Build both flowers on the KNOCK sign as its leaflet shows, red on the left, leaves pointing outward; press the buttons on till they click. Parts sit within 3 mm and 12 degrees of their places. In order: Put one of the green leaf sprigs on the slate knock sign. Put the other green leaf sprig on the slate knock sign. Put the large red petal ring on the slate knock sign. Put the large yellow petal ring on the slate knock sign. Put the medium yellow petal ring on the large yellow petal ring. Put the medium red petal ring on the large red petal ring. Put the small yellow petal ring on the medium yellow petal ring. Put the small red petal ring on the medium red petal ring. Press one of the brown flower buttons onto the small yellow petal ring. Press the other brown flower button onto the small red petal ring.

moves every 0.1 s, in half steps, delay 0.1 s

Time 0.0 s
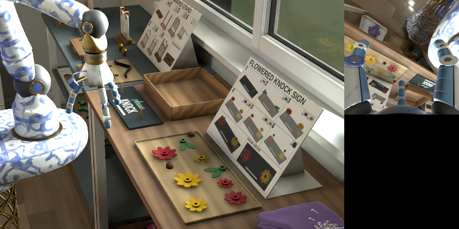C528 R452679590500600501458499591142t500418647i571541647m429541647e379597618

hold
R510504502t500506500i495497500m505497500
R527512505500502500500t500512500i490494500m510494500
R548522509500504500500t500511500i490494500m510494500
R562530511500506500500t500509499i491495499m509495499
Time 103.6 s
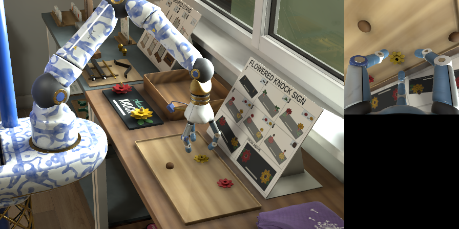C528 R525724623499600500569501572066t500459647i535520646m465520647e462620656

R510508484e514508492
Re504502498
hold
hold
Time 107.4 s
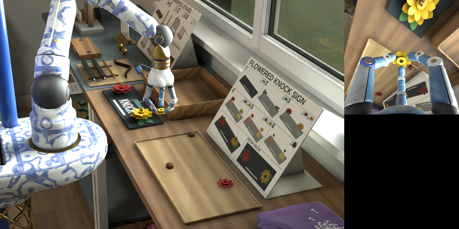C528 R492711665500600500590500544033t500477646i522512646m479512646e423609667

R436514582501520502500e440516523
R445520573501516502500e453520523
R456522562501514502500e463518521
R465522544503510501500e476514515
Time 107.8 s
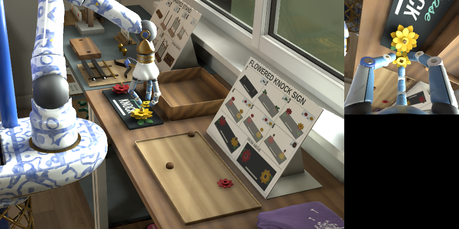C528 R480714681500600499595500531033t500477646i522512646m479512646e410612672

R477518528503506501500
R489510514
hold
R500500500500500500500
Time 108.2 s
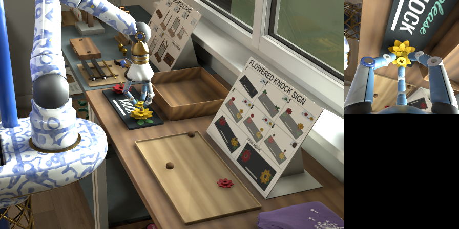C528 R475717686500600500596500527033t500477646i522512646m479512646e406614675

hold
hold
R504502500499500507500
R506504499499500512500
R504510500
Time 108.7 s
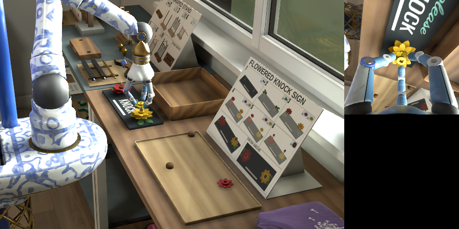C528 R476718686497600499596503527033t500477646i522512646m479512646e407615675

R500512500499500503500
R500514500
R501516502
R500514500
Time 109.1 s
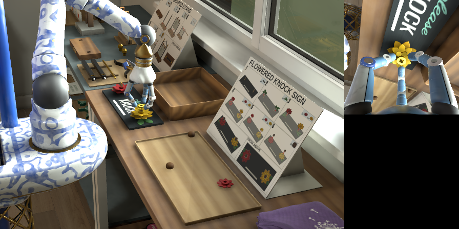C528 R476720687494600499596506527033t500477646i522512646m479512646e410616677

R499512498
R500508500
hold
hold
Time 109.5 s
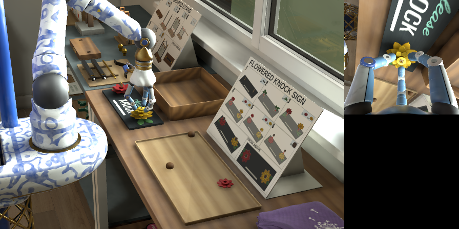C528 R476723687495600499596506527033t500477646i522512645m478512646e411617678

hold
Rt500501499i496498499m505498498
Rt500497500i500501500m500501499
Rt500492501i505504501m495504500
Rt500491501i507505501m493505501
Rm493504501
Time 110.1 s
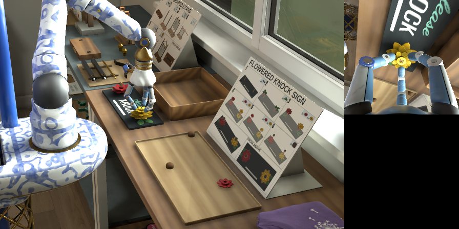C528 R476723687495600499596506527036t500474646i523513646m478513646e411617678

hold
Rm499501500
hold
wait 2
R499482498t500498500i502501500m498501500
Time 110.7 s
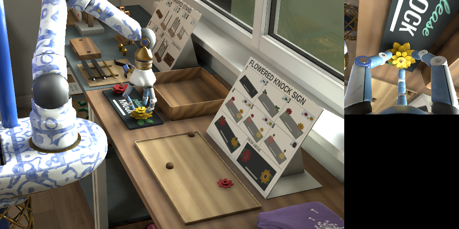C528 R476723687495600499596506527050t500467646i529517647m471517647e411617678

R502464495
R512462479t500498500
R526470462500498500500e514488487
R542474442500496500500
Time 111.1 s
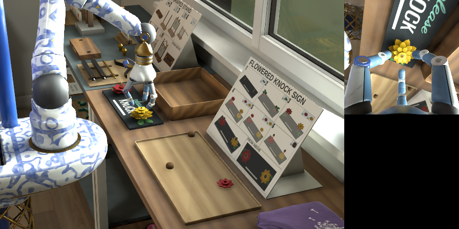C528 R477717685495600499596505527054t500466646i530517647m470518647e410614675

R552476426500496500500
R557482413499496498500
R560492409499494498500e554492484
R562504408499494498500e563502489
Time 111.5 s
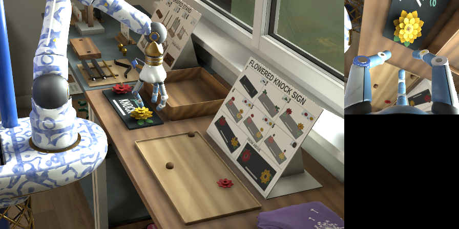C528 R487712670495600500595505530054t500465646i530518647m470518647e419611671

R562514408499494498500e570506490
R562520408499494498500e576510488
R562520408498494496500e577512485
R562518408500496496500e576514479
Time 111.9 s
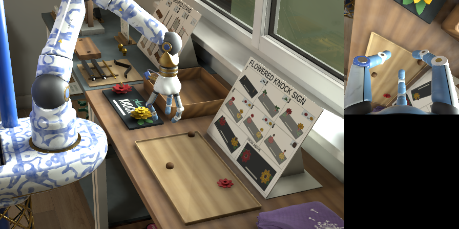C528 R500715651496600500594504534054t500465646i530518647m470518647e434612668

R560514409501496497500e576516474
R562512408501494497500e576520470
R562510408498494496500
R561512406498496496500
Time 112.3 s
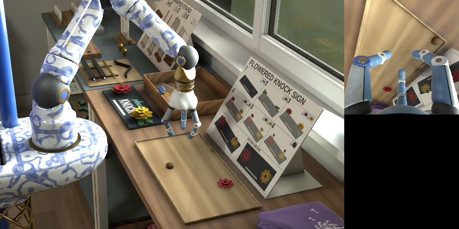C528 R513718631497600500592503538054t500465646i530518647m470518647e451616662

R560516409500496496500
R562516408501494497500e571534453
R562514408501494497500e568540452
R561514411500494496500e564540447
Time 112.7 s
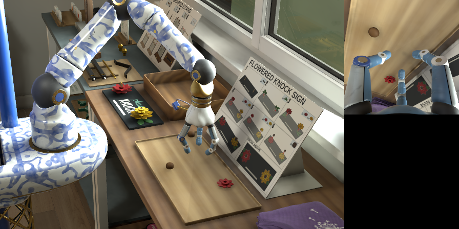C528 R526721612498600500591501542054t500465646i530518647m470518647e467622652

R558514414
R552512421499496498500
R545510434499496498500
R533510452
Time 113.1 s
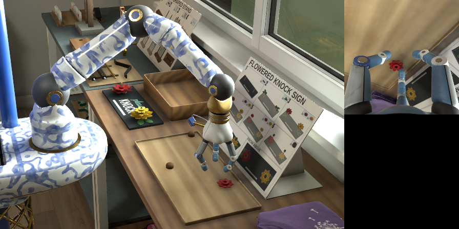C528 R538724593499600501589501545054t500465646i530518647m470518647e480631640

R523510468499498498500
R513506485499498498500
hold
hold
